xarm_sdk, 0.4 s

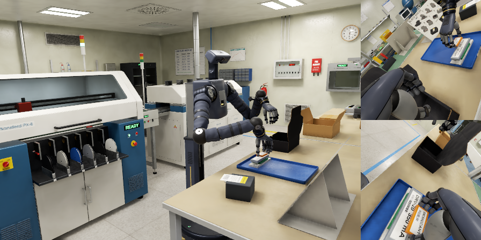R 449 -252 928, 0 -1 -100, 27 96 -1, 60, tips 15 6 125, 21 81 125, 3 81 125, -13 81 122, -28 77 109. L 428 82 1049, 10 -9 -99, -70 70 -13, 30, tips 15 -24 124, 21 -69 125, 4 -70 125, -12 -69 122, -28 -72 109. Base. Camera 756 -1790 1428, -47 86 -19, 88 48 -3
right.set_servo_cartesian([449.1, -251.6, 928.3, -179.4, 0.1, 164.1])
right.set_gripper_position(531)
right.move_thumb(15.4, 6.2, 124.5)
right.move_index(21.1, 80.9, 125.4)
right.move_middle(3.4, 81.4, 124.9)
right.move_ring(-12.7, 80.6, 121.8)
right.move_little(-27.5, 77.0, 109.2)
left.set_servo_cartesian([427.9, 82.5, 1049.1, -172.3, 0.0, -134.8])
left.set_gripper_position(268)
left.move_thumb(15.2, -24.2, 124.4)
left.move_index(20.8, -69.0, 125.0)
left.move_middle(4.0, -69.9, 125.5)
left.move_ring(-12.0, -69.4, 121.6)
left.move_little(-27.6, -71.9, 109.3)
base.move(0.0, 0.0, 0.0)

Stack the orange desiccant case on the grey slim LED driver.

right.set_servo_cartesian([433.5, -228.4, 908.4, -179.4, -0.3, 166.6])
right.set_gripper_position(400)
right.move_thumb(15.9, 24.4, 123.5)
right.move_index(20.2, 68.8, 123.6)
right.move_middle(3.6, 75.6, 124.1)
right.move_ring(-12.5, 79.0, 121.7)
right.move_little(-27.6, 77.3, 109.3)
left.set_servo_cartesian([428.1, 82.4, 1049.0, -172.3, 0.0, -134.8])
left.set_gripper_position(265)
left.move_thumb(15.1, -24.2, 124.4)
left.move_index(20.8, -69.4, 125.4)
left.move_ring(-12.0, -69.7, 120.8)
left.move_little(-27.8, -72.0, 109.4)
